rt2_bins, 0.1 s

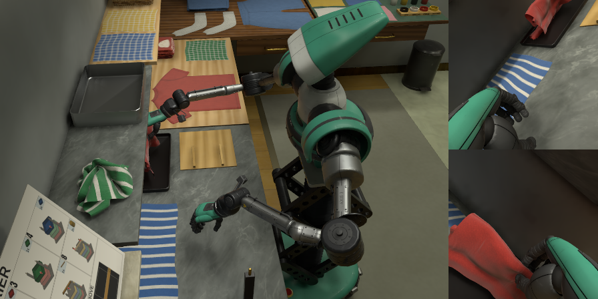R 663 -220 132, 32 9 -94, 91 26 34, 0, tips 16 43 122, 21 57 125, 4 56 124, -13 54 122, -28 56 110. L 429 224 111, -2 0 -100, -90 43 1, 33, tips 14 -23 125, 21 -71 125, 4 -71 125, -13 -71 122, -28 -73 109. Base. Camera 440 1083 1210, -6 -75 -66, -100 8 0

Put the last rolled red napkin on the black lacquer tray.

0 134 127 127 128 126 127 255 128 128 128 128 128 128 128 128 128 128 128 128 128 128 128 128 128 128 128 128 128 169 128 128 128 128 128 128 128 128 128 128 128 128 128 128 128 128 128 128
